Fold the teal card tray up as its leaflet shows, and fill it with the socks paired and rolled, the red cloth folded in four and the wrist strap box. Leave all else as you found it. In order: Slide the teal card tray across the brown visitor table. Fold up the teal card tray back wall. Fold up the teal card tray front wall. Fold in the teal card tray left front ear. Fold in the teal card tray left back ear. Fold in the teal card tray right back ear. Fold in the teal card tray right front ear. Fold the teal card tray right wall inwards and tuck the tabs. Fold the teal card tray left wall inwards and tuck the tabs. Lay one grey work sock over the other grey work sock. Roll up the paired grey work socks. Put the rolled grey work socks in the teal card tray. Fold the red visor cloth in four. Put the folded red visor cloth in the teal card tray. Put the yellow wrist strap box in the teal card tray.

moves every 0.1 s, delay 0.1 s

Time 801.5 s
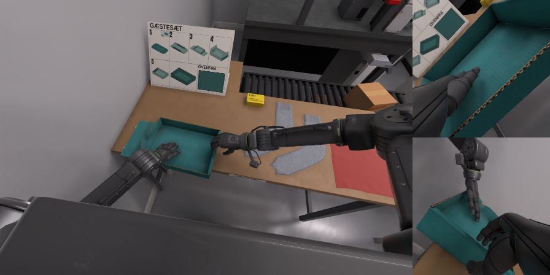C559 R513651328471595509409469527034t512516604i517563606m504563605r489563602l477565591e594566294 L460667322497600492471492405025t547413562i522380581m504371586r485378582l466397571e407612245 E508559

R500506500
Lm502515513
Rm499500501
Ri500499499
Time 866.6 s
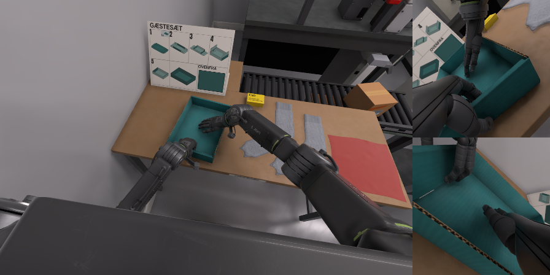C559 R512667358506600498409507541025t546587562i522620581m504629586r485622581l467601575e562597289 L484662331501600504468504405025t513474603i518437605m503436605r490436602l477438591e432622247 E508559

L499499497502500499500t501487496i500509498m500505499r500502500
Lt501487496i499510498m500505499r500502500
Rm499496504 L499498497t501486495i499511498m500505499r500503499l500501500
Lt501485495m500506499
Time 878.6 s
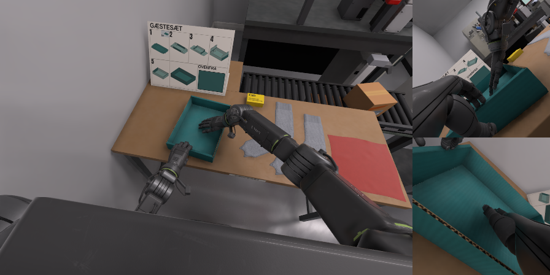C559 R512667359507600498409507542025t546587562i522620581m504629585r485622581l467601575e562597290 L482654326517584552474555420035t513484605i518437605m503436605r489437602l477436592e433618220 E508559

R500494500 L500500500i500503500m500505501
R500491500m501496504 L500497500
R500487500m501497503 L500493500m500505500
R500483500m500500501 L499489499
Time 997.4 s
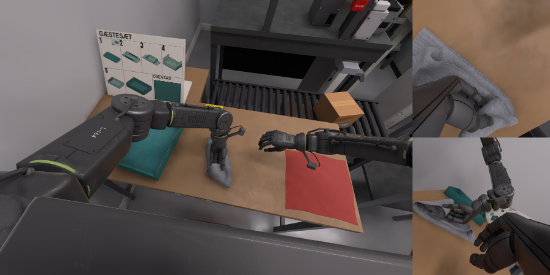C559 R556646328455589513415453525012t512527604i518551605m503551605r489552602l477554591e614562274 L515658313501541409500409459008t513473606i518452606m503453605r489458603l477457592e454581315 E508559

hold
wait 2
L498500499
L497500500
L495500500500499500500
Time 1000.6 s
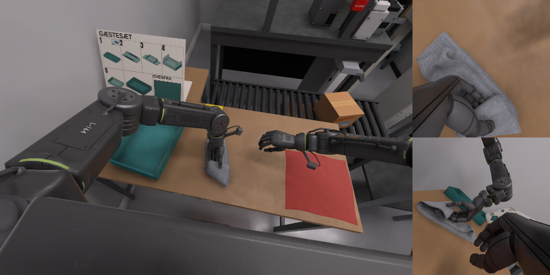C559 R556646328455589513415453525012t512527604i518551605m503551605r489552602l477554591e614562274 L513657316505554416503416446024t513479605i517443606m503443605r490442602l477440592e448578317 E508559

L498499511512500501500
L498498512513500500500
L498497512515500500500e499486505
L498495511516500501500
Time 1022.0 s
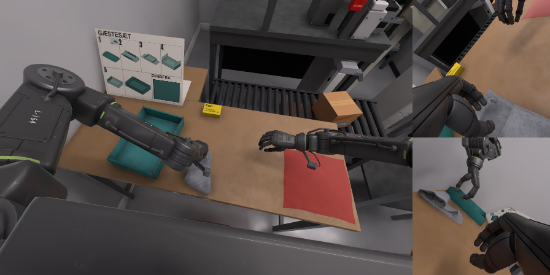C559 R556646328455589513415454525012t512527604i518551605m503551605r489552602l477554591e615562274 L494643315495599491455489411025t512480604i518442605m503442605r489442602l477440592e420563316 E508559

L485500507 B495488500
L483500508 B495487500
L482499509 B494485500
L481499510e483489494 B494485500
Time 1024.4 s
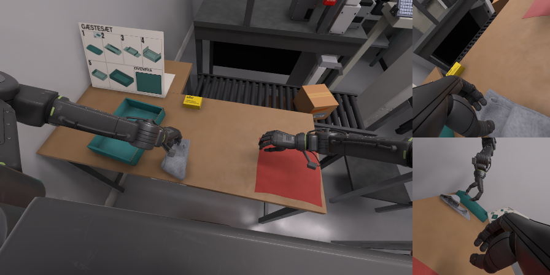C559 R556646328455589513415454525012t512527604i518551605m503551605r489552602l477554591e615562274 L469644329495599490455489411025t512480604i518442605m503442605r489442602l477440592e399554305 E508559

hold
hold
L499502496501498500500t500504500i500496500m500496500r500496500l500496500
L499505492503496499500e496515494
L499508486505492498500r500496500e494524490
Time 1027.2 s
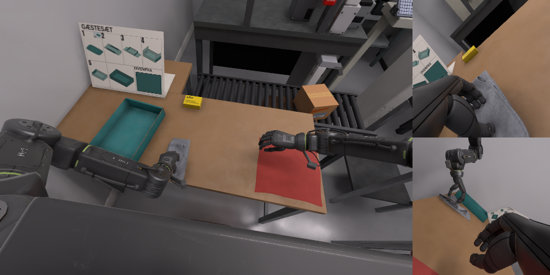C559 R556646328455589513415454525012t512527604i518551605m503551605r489552602l477554591e614562274 L469660317501599513490513401032t512483604i518438605m503438605r489437602l477436592e401581297 E508559

L500502501510500499500m500504500e499513489
L500503501512500499500t501496500i500504500m500504500r500505500l500505500
L499503502512500499500i500504500m500504500r500505500l500505500e498517485
L499503502512500499500t500497500i500504500m500504500r500505500l500505500
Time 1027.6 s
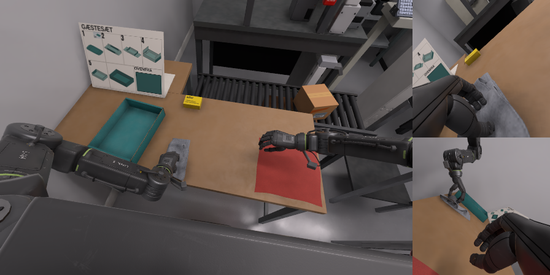C559 R556646328455589513415454525012t512527604i518551605m503551605r489552602l477554591e614563275 L469660317502598520490520402026t512480604i518441605m503442605r489442602l477442592e401584295 E508559

L499503503512500499500t500496500i500505500m500505500r500505500l500505500e499515486
L499503503512500498500i500505500m500505500r500505500l500505500
L499503503512500498500t500497500i500505500m500505500r500506500e500515485
L499503503513500498500t501497501i500506500m500505500e500516483
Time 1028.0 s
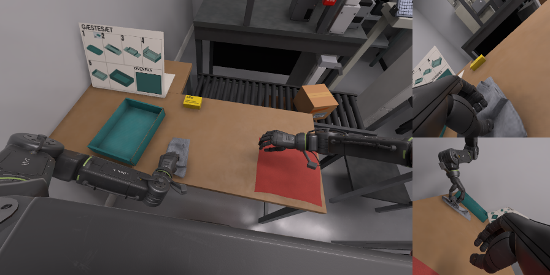C559 R556646328455589513415454525012t512527604i518551605m503551605r489552602l477554591e614563275 L469660318503595530491530405020t512478604i518445605m503445605r489447602l477447592e400588291 E508559

L499503503513500499500t500497501i500506500m500505500e499518480
L499503502513500499500t500497501e499519478
L499504501512500499500t500495500e500518479
L499504500509500499500t501492498i500507498m501504498r500504500l500504500e500513484
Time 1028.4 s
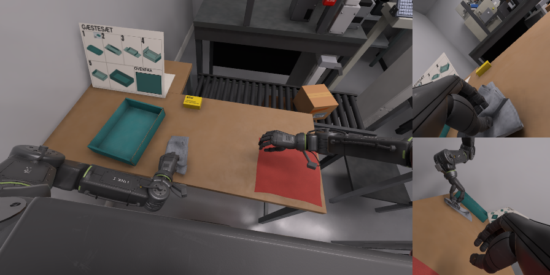C559 R556646328455589513415453525012t512527604i518551605m503551605r489552602l477554591e614563275 L469660320504590543491543410011t512474605i518450606m503449606r489451603l477450592e400593286 E508559

Lt502479492i499515495m501509497r500507500l500507500
Lt504472486i499519492m501511495r500507499
L499502500t503479490i499515493m500509496
Lt502484493i500513495m500507497r501505499l501502500
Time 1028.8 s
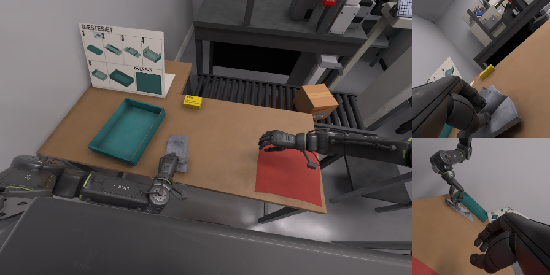C559 R556646328455589513415454525012t512527604i518551605m503551605r489552602l477554591e614563275 L469661320505587549492550414002t513467603i517453606m504452605r489455603l476455592e400596282 E508559

Lt502488495i501511496m500505498
Lt501491497i500509497l500501500
Lt500494498i499508498m500504499l500501500
Lt500496499i500506498m500503499l500501500
L500501500499500500500t500497499l500501500
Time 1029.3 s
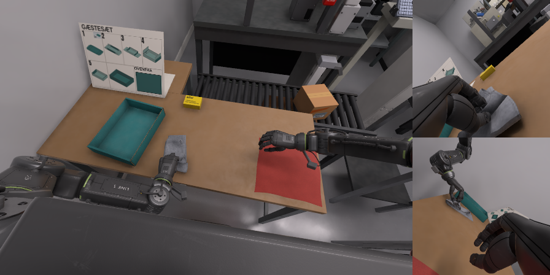C559 R556646328455589513415454525012t512527604i518551605m503551605r489552602l477554591e614563275 L469661320505587550492550414001t513467603i518453606m503453605r489457604l477458592e400596282 E508559

L499500500496500501500t500498500i500505499r500504499l500501500e497499498
L499497501492500501500t500499500i499504499m500502500e494497497
L499495501487500501500t500499500e491494495
L499492501483500502500e490492495
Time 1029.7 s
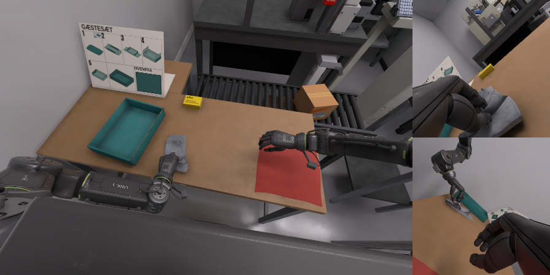C559 R556646328455589513415454525012t512527604i518551605m503551605r489552602l477554591e614562275 L469660320504589546491546412002t513469604i518454606m503454605r489458604l477459592e399595281 E508559

L500491501481500502500t500499500i500503499l500501500e490490498
L500490502481500502500
L500489502481500501500
L501489503481500501500
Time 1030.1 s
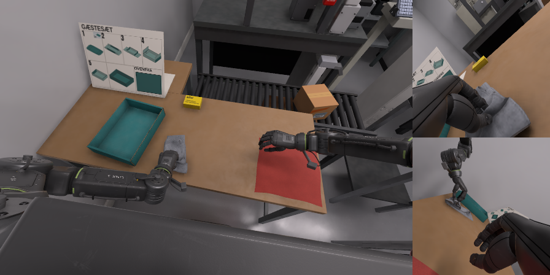C559 R556646328455589513415454525012t512527604i518551605m503551605r489552602l477554591e614563275 L469658320502595531491531405003t513470605i518455606m503455605r489460603l477459592e396593280 E508559

L501490502481500501500
L501491503481501502500r500501499
L501491503480501502500e500484517
L500492503480501502500e502483519
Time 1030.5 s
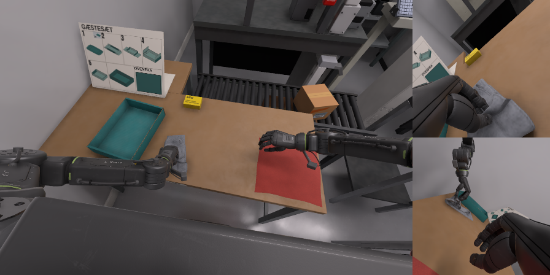C559 R556646328455589513415454525012t512527604i518551605m503551605r489552602l477554591e614563274 L469655320501600509491509401003t513470605i518455606m503455605r489461602l477460592e395589283 E508559

L500491503480500502500e503483520
L500492503481500502500
L500493503481500502500
L501494503481500502500
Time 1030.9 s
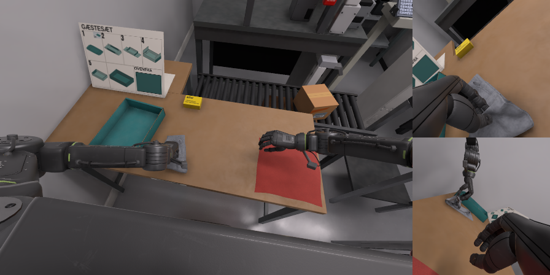C559 R556646328455589513415454525012t512527604i518551605m503551605r489552602l477554591e614563274 L469653321499600491491491401003t513470605i518455606m503455605r489462602l477460592e396584289 E508559

L501495503480500502500
L501496503480500501500
L500497503480500501500
L500497503481500501500e510492516
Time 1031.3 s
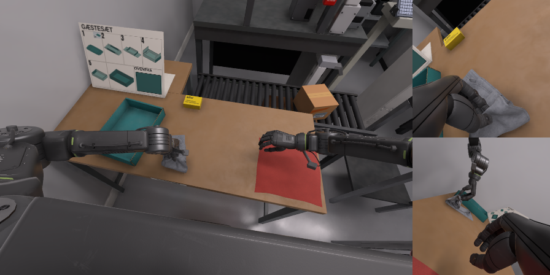C559 R556646328455589513415454525012t512527604i518551605m503551605r489552602l477554591e614562274 L469652321497596471491471405003t513470605i518456606m503455605r489462602l477460592e398581293 E508559

L500498503481500502500e512489519
L501498503481500502500e514487521
L500498503480500502500e515485522
L500498503482500502500
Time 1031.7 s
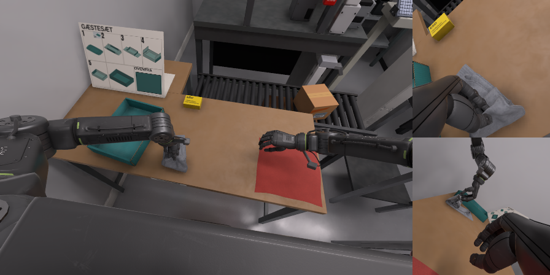C559 R556646328455589513415454525012t512527604i518551605m503551605r489552602l477554591e615562274 L469651322495586450492450414003t513470605i518456606m503455605r489462602l477460592e400579298 E508559

L500498502485500501500e513488517
L500498502490500501500
hold
L500499500
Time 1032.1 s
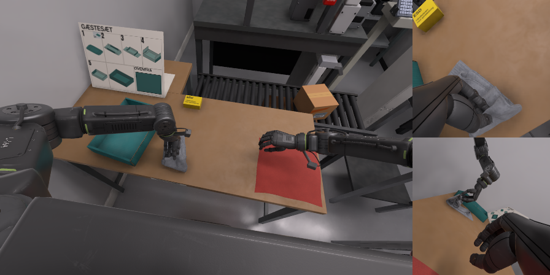C559 R556646328455589513415454525012t512527604i518551605m503551605r489552602l477554591e614562274 L469651322494578438493438422003t513470605i518456606m503455605r489462602l477460592e404575303 E508559

hold
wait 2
L499500499502500500500
L499502499505500500500
L498503499510499499500
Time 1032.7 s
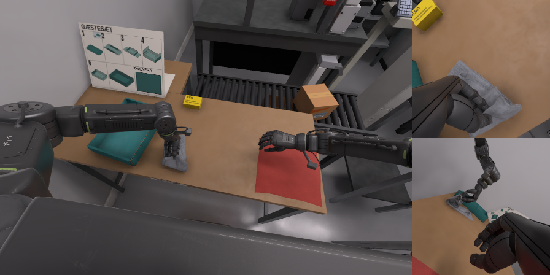C559 R556646328455589513415454525012t512527604i518551605m503551605r489552602l477554591e614562274 L469651322494577437493436423003t513470605i518456606m503455605r489462602l477460592e405574303 E508559

L498505498514499499500
L498505498516498499500
L498506498517498499500
L498506498518498498500
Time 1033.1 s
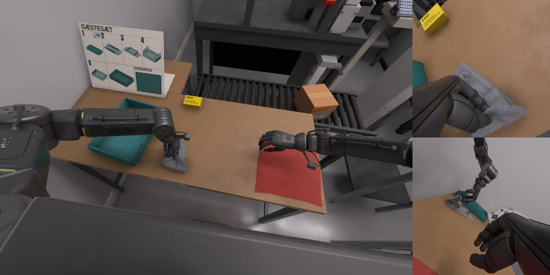C559 R556646328455589513415454525012t512527604i518551605m503551605r489552602l477554591e614562274 L469652323495583444493444418002t513470605i518456606m503455605r489462602l477460592e403575301 E508559

L498506498518498498500
L498506498518499498500
L499506498518499498500
L498507498518498499500
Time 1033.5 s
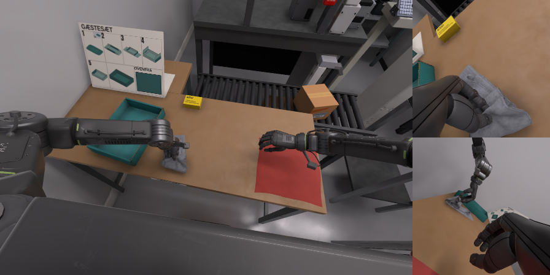C559 R556646328455589513415454525012t512527604i518551605m503551605r489552602l477554591e614562274 L469654323497592460494460409002t513470605i518456606m503455605r489462602l477460592e400577298 E508559

L499507498518498499500e497508492
L499505498515499499500
L499504498512499499500
L500502498508500499500
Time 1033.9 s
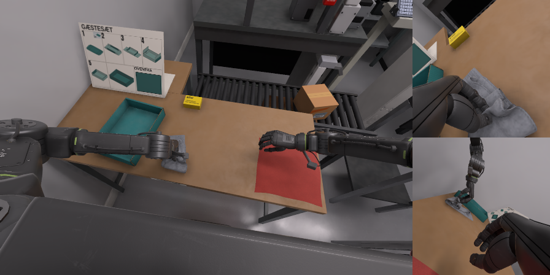C559 R556646328455589513415454525012t512527604i518551605m503551605r489552602l477554591e614562274 L468657323498597478495477403002t513470605i518456606m503455605r489462602l477460592e399579295 E508559

hold
hold
hold
hold
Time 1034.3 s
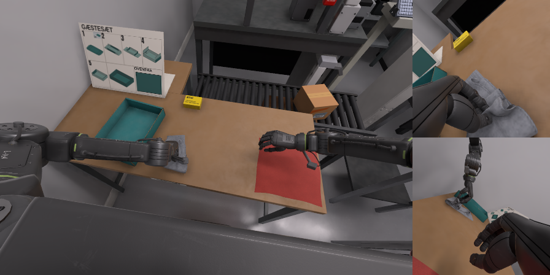C559 R556646328455589513415454525012t512527604i518551605m503551605r489552602l477554591e614563274 L468657323499599486495486401002t513470605i518456606m503455605r489462602l477460592e398580294 E508559

hold
L499499499502500500500t499500500i500499500m500498500r500497501l499498501
L499498498504499500500t500509500i500489501m500489501r499488502l497488502
L499497497506499500500t500518500i500480501m500479501r498473502l498476502
L499496497506500499500t500520500i500478500m500477500r500473501l501471499
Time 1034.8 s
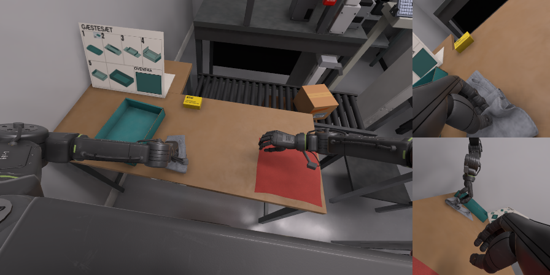C559 R556646328455589513415454525012t512527604i518551605m503551605r489552602l477554591e614563274 L468657323499599488495488401006t512472605i518454606m503452605r489458603l475457593e398581294 E508559

L499496496507500499500i500483499r500480499
L500496496507500499500r502490498l502490498
L500496496507500500500l501496499
L500495497507500500500
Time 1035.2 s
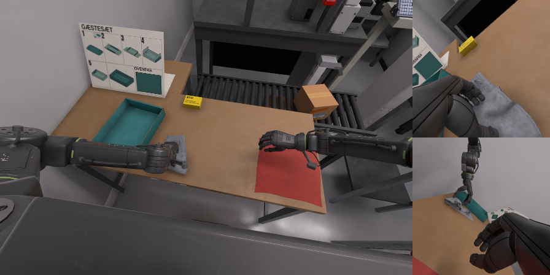C559 R556646328455589513415454525012t512527604i518551605m503551605r489552602l477554591e614563274 L468656323500600495496495400048t512491605i518431605m503430606r489430603l476428592e397581293 E508559

L499495497506500500500i500499500
L499496497506500500500
L499496497506500500500
L500496497507500500500
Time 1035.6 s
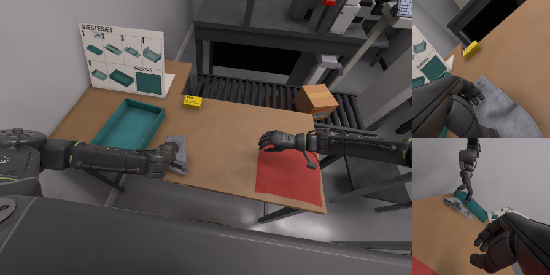C559 R556646328455589513415454525012t512527604i518551605m503551605r489552602l477554591e614563274 L468655322500600502496502400050t512492605i518430605m503429605r489429602l477427592e397582291 E508559

L500497497
hold
hold
hold
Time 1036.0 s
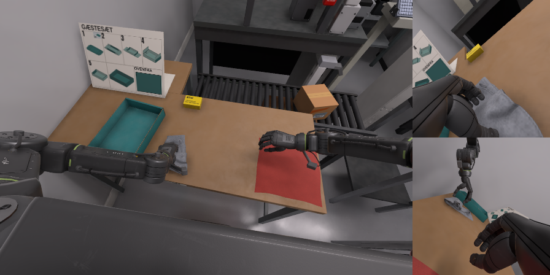C559 R556646328455589513415454525012t512527604i518551605m503551605r489552602l477554591e614563274 L468654322500600507496507400050t512492605i518429605m503429605r489429602l477427592e397583291 E508559

hold
L499501500502500500500t500498500i500502500m500502500r500502500l500502500
L499503501505499499500t500494500i500503500
L498507503509499499500t500499500i500502500
L498509505511499499500t500493499i500504499m500503499
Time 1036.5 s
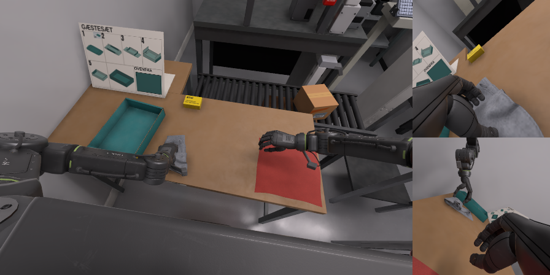C559 R556646328455589513415454525012t512527604i518551605m503551605r489552602l477554591e614563274 L468655322500600509496509401045t512489605i518431605m503431606r490431602l477429592e397583290 E508559

L498511504511499500500t500502500i500499500m501500500
L499511503510499500500t500502500i500499500
L499510501508499500500m500499500
L500510500506500500500e505507500
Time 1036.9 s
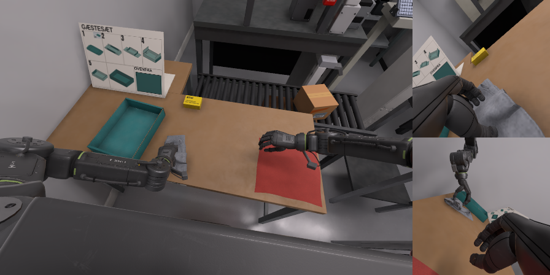C559 R556646328455589513415454525012t512527604i518551605m503551605r489552602l477554591e614563274 L467658324500598520497520402045t512489605i518432605m504432605r490431602l477429592e398587289 E508559

L500508499505500500500e504505501
L499507499
hold
hold
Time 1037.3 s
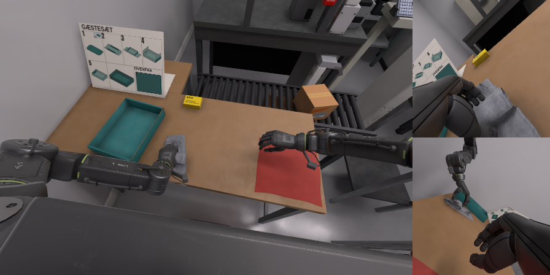C559 R556646328455589513415454525012t512527604i518551605m503551605r489552602l477554591e614563275 L468660324500597525497525403046t512490605i518431605m503432605r490431602l477429592e399588289 E508559

Lt501501500
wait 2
L499503501502500500500t501495500i500506500m500505500r500506500l500505500
L500503502504500499500t501489500i500511500m500511500r500511500l500510500
L500503503505500499500t501488500i500512500m500512500r500512500l500511500
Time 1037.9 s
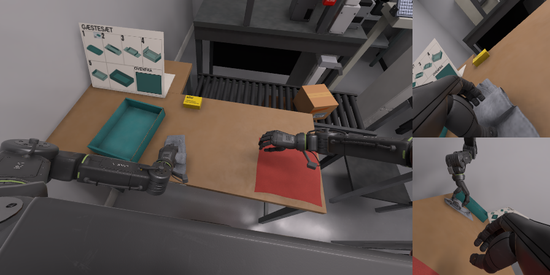C559 R556646328455589513415453525012t512527604i518551605m503551605r489552602l477554591e614563275 L467660325500597525497525403041t512488604i518434605m503434605r490434602l477432592e399588289 E508559

L499503503505500500500t500490500i500512500m500512500r500512500l500511500e502507495
L499503503505500500500t500491500i500506500r500505500l500510500e501508493
L499502503506500500500t500493501i500506500m500505500r500506500l500505500e501509491
L499502502506500500500t500498501i500505500m500504500r500504500l500504500
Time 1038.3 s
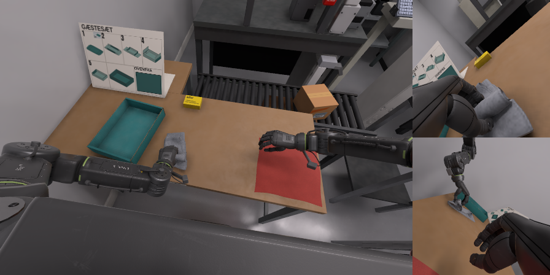C559 R556646328455589513415454525012t512527604i518551605m503551605r489552602l477554591e614563275 L467660326501595530497530405016t513475604i518446606m503446605r489446602l476446592e399590288 E508559

L500502502507500500500t500497500e501510490
L499503502508500500500t501486495i499510497m500506498r500507500l500507500
L499503502509500500500t503472488i499517493m501509496r500507499e502512488
L499503502510500499500m501509496l501505500e502514486
